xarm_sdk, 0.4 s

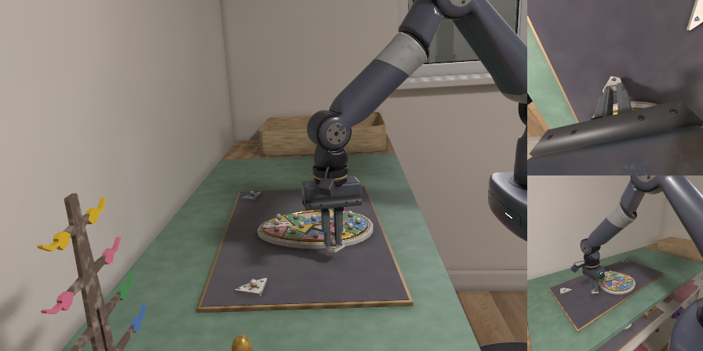R 549 168 61, 1 0 -100, 99 16 1, 11. Base. Camera 582 1128 484, 10 -95 -28, -99 -8 -8
arm.set_servo_cartesian([549.3, 168.5, 61.2, 179.7, 0.0, 99.1])
arm.set_gripper_position(83)
base.move(0.0, 0.0, 0.0)

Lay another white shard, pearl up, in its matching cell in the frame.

arm.set_servo_cartesian([558.4, 93.1, 71.8, 179.7, -0.1, 53.3])
arm.set_gripper_position(0)
